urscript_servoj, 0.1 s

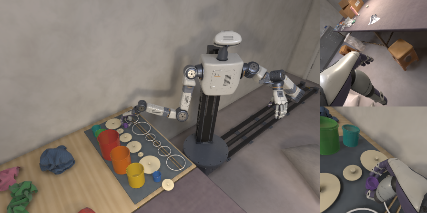R joints 16 7 88 103 -16 -64 28, 173 -739 32, 28 -22 -93, -43 -90 8, 35, tips 15 20 124, 24 71 126, 6 69 125, -10 42 58, -21 41 53. L joints 55 53 -23 135 64 -113 53, 441 250 342, 0 0 -100, -100 0 0, 96, tips 15 12 123, 21 -106 124, 4 -106 125, -13 -107 122, -28 -104 102. Torso joints 680. Base. Camera 1499 -494 1253, -78 2 -62, 4 100 -2
servoj([0.2811, 0.1293, 1.5307, 1.7902, -0.2839, -1.1138, 0.4918]) # right
rq_move(162) # right
set_thumb([0.015, 0.020, 0.124]) # right
set_index([0.024, 0.071, 0.126]) # right
set_middle([0.006, 0.069, 0.125]) # right
set_ring([-0.010, 0.042, 0.058]) # right
set_little([-0.021, 0.041, 0.053]) # right
servoj([0.9648, 0.9297, -0.4063, 2.3593, 1.1094, -1.9758, 0.9269]) # left
rq_move(0) # left
set_thumb([0.015, 0.012, 0.123]) # left
set_index([0.021, -0.106, 0.124]) # left
set_middle([0.004, -0.106, 0.125]) # left
set_ring([-0.013, -0.107, 0.122]) # left
set_little([-0.028, -0.104, 0.102]) # left
set_torso([0.680])
set_base([0.000, 0.000, 0.0000])

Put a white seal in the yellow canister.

rq_move(116) # right
set_thumb([0.015, 0.013, 0.124]) # right
set_index([0.024, 0.081, 0.125]) # right
set_middle([0.006, 0.079, 0.125]) # right
set_ring([-0.010, 0.042, 0.062]) # right
set_little([-0.021, 0.040, 0.057]) # right
set_base([0.000, 0.000, 0.0002])
